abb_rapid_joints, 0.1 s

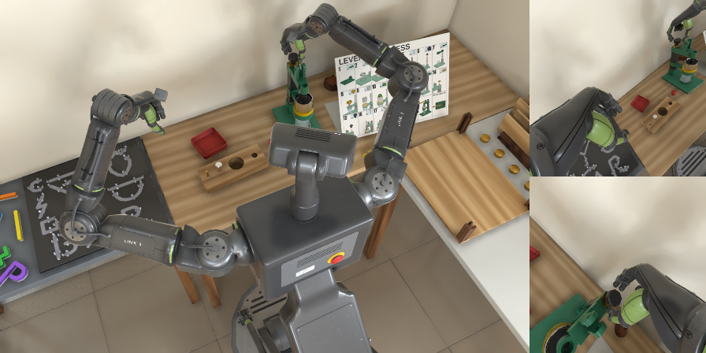R joints 113 47 -95 78 91 -69 19, 603 -263 289, 1 0 -100, 97 24 1, 43, tips 15 18 124, 23 76 125, 6 76 125, -10 40 66, -22 40 58. L joints 102 56 -45 105 100 -103 44, 398 225 411, -6 -25 -97, -96 26 -1, 35, tips 16 -21 125, 21 -72 125, 5 -72 125, -13 -72 122, -27 -75 109. Torso joints 335. Base. Camera -429 274 1309, 52 -21 -83, -41 -91 -3
T_ROB_R: MoveAbsJ [113.4,46.8,-95.1,77.9,91.4,-69.3,18.9], vmax, fine, tool0;
T_ROB_R: g_MoveTo 43.3;
T_ROB_R: Set_thumb [14.8,17.7,124.2];
T_ROB_R: Set_index [23.4,75.8,125.4];
T_ROB_R: Set_middle [5.8,76.2,125.0];
T_ROB_R: Set_ring [-9.9,40.3,65.8];
T_ROB_R: Set_little [-21.8,39.8,58.2];
T_ROB_L: MoveAbsJ [102.5,56.3,-44.9,105.0,99.7,-103.2,44.2], vmax, fine, tool0;
T_ROB_L: g_MoveTo 35.4;
T_ROB_L: Set_thumb [15.6,-21.4,124.6];
T_ROB_L: Set_index [20.9,-71.9,125.1];
T_ROB_L: Set_middle [4.5,-71.6,125.4];
T_ROB_L: Set_ring [-12.8,-72.0,121.5];
T_ROB_L: Set_little [-27.4,-74.8,108.7];
Set_torso [334.7];
Set_base [0.0,0.0,0.0];

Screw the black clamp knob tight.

T_ROB_R: MoveAbsJ [109.0,45.6,-89.6,67.8,106.2,-71.2,-14.8], vmax, fine, tool0;
T_ROB_R: g_MoveTo 43.0;
T_ROB_R: Set_thumb [14.8,17.5,124.2];
T_ROB_R: Set_index [23.4,75.7,125.4];
T_ROB_R: Set_middle [5.8,76.0,124.9];
T_ROB_R: Set_ring [-9.9,40.2,65.6];
T_ROB_R: Set_little [-20.9,39.9,59.0];
T_ROB_L: MoveAbsJ [102.6,56.1,-44.9,104.7,99.8,-103.3,44.1], vmax, fine, tool0;
T_ROB_L: g_MoveTo 35.9;
T_ROB_L: Set_thumb [15.5,-21.5,124.7];
T_ROB_L: Set_index [21.0,-72.8,125.3];
T_ROB_L: Set_middle [4.5,-71.8,125.5];
T_ROB_L: Set_ring [-12.7,-71.8,121.9];
T_ROB_L: Set_little [-27.3,-74.8,108.7];
Set_torso [333.6];
Set_base [0.0,-0.1,0.0];
